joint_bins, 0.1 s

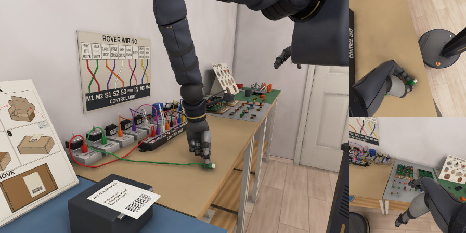R joints 86 82 -90 117 99 -46 14, 466 -274 290, -13 32 -94, 92 39 0, 96, tips 15 -12 123, 21 106 124, 4 106 125, -13 107 122, -28 104 102. L joints -12 97 -61 121 52 -21 17, 120 401 19, -54 14 -83, -69 50 53, 1, tips 15 -35 124, 16 -57 125, 7 -45 63, -10 -42 56, -22 -42 51. Torso joints 813. Base. Camera -440 760 335, 88 -39 -25, -40 -92 2

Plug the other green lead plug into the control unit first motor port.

128 128 128 128 128 128 128 255 128 128 128 128 128 128 128 128 128 128 128 128 128 128 128 127 128 130 127 133 130 123 0 127 134 130 127 122 130 128 128 128 128 128 128 128 128 128 128 128 128 128
